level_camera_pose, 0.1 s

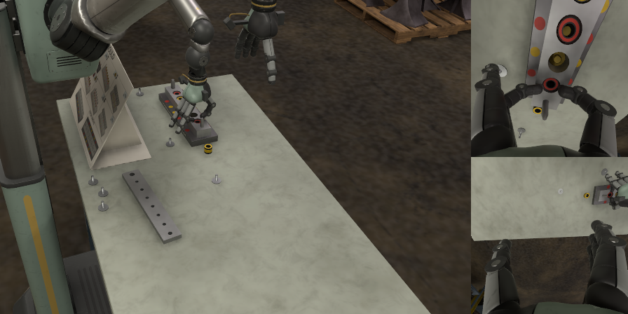R 89 591 1172, 0 100 0, -41 0 91, 126, tips 0 -75 145, 23 74 147, 0 74 147, -23 74 147. L -77 950 1453, 0 100 0, 81 0 59, 23, tips 0 22 129, 23 -85 143, 0 -18 131, -23 -87 141. Base. Camera 1008, 3 60 80, 100 -6 0
R522648543500600500459500591126t500500500i500500500m500500500r500500500 L481737613500600500581500559023t500500500i500500500m500500500r500500500 B500500500

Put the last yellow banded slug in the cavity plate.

L481733612500600500581500559036t500505500i500489492m500492500r500487491
